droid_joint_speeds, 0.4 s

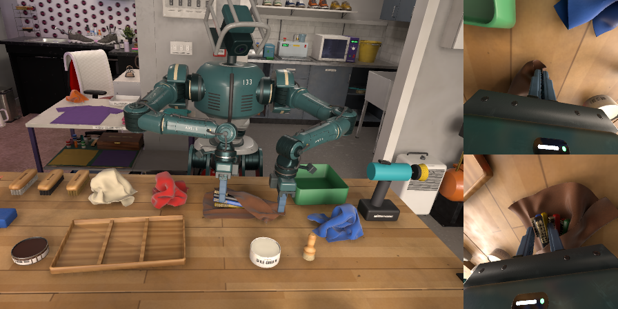R joints 83 19 -90 98 67 -87 -5, 481 -25 42, 28 -3 -96, -96 9 -28, 27. L joints 84 33 -90 85 86 -87 -38, 517 160 33, -1 0 -100, 100 0 -1, 3. Torso joints 394. Base. Camera 1350 -55 604, -90 5 -43, 3 100 6

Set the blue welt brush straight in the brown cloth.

[-0.01, 0.00, 0.00, 0.03, -0.01, -0.01, 0.03, 0.71, 0.00, 0.00, 0.00, 0.00, 0.00, 0.00, 0.00, 1.00, 0.000, 0.000, 0.000, 0.000]
